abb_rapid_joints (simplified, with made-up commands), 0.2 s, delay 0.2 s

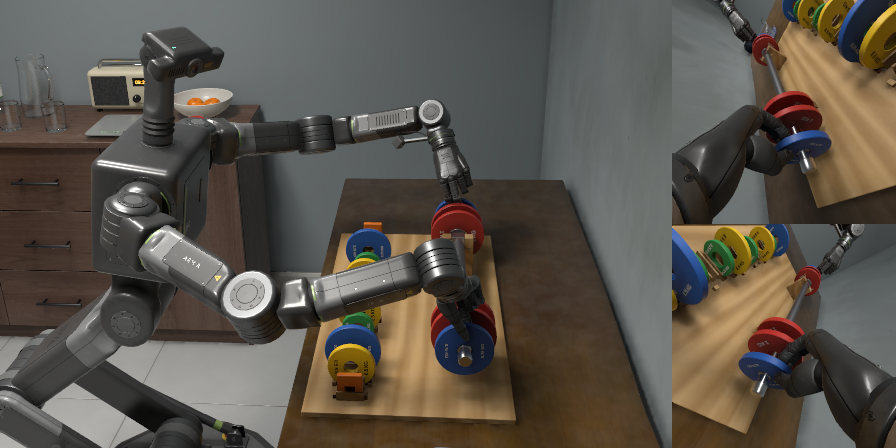R joints 84 36 -51 53 98 -82 -88, 666 -265 137, 34 4 -94, -5 100 2, 5, tips 15 37 124, 24 57 126, 6 57 125, -10 42 56, -22 42 51. L joints 85 42 -58 55 104 -77 -86, 662 299 135, 34 -3 -94, -5 100 -5, 5, tips 14 -36 123, 24 -56 125, 7 -57 125, -10 -43 56, -22 -42 51. Torso joints 192. Base. Camera 615 -1563 951, -12 90 -42, 99 11 -3
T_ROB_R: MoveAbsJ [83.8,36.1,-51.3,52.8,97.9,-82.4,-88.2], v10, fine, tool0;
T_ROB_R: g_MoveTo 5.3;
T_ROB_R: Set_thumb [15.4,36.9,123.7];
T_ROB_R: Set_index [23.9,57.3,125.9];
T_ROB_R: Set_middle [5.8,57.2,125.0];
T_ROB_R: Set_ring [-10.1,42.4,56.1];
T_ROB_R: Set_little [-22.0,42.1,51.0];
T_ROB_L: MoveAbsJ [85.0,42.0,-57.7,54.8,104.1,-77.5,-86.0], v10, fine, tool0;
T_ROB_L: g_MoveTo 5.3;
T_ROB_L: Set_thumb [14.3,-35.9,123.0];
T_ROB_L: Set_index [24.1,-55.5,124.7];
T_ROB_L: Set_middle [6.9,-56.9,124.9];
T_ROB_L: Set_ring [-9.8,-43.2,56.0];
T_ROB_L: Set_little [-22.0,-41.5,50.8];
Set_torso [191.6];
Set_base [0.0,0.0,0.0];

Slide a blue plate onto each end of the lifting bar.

T_ROB_R: MoveAbsJ [83.8,36.4,-51.3,53.5,97.9,-82.4,-87.8], v20, fine, tool0;
T_ROB_R: g_MoveTo 0.0;
T_ROB_R: Set_thumb [23.7,88.0,85.7];
T_ROB_R: Set_index [16.9,24.9,107.3];
T_ROB_R: Set_middle [4.3,29.9,106.7];
T_ROB_R: Set_ring [-10.5,41.9,56.7];
T_ROB_R: Set_little [-21.4,41.7,51.3];
T_ROB_L: MoveAbsJ [85.2,42.1,-57.7,55.2,104.1,-77.6,-85.8], v20, fine, tool0;
T_ROB_L: g_MoveTo 0.0;
T_ROB_L: Set_thumb [22.0,-85.9,87.0];
T_ROB_L: Set_index [17.6,-30.0,109.8];
T_ROB_L: Set_middle [3.5,-28.9,105.9];
T_ROB_L: Set_ring [-9.9,-43.4,55.9];
T_ROB_L: Set_little [-21.7,-41.5,50.7];
